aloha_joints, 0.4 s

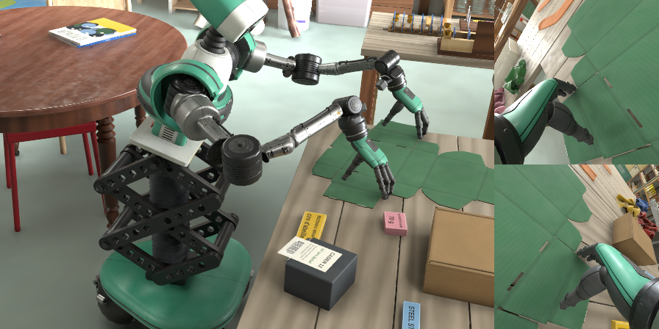R joints 93 50 -68 106 54 -93 61, 594 -205 821, -15 -6 -99, 97 -22 -13, 96, tips 15 -12 123, 21 106 124, 4 109 125, -13 107 122, -28 104 102. L joints 83 31 -48 82 47 -87 20, 681 175 822, -12 12 -99, -97 21 14, 96, tips 15 12 123, 21 -106 124, 5 -107 126, -12 -107 122, -28 -104 102. Torso joints 112. Base. Camera 608 -1784 1710, -18 86 -48, 97 23 3
[1.452, 0.540, -0.843, 1.423, 0.816, -1.527, 0.349, 1.00, 0.015, 0.012, 0.123, 0.021, -0.106, 0.124, 0.005, -0.107, 0.126, -0.012, -0.107, 0.122, -0.028, -0.104, 0.102, 1.619, 0.865, -1.194, 1.843, 0.948, -1.624, 1.057, 1.00, 0.015, -0.012, 0.123, 0.021, 0.106, 0.124, 0.004, 0.109, 0.125, -0.013, 0.107, 0.122, -0.028, 0.104, 0.102, 0.112, 0.000, 0.000, 0.000]

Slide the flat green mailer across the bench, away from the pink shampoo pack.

[1.352, 0.662, -0.800, 1.714, 0.829, -1.637, 0.509, 1.00, 0.015, 0.012, 0.123, 0.021, -0.106, 0.124, 0.005, -0.105, 0.126, -0.012, -0.107, 0.122, -0.028, -0.104, 0.102, 1.586, 0.961, -1.168, 2.009, 0.979, -1.634, 1.068, 1.00, 0.015, -0.012, 0.123, 0.021, 0.106, 0.124, 0.004, 0.104, 0.126, -0.013, 0.107, 0.122, -0.028, 0.104, 0.102, 0.112, 0.000, 0.000, 0.000]
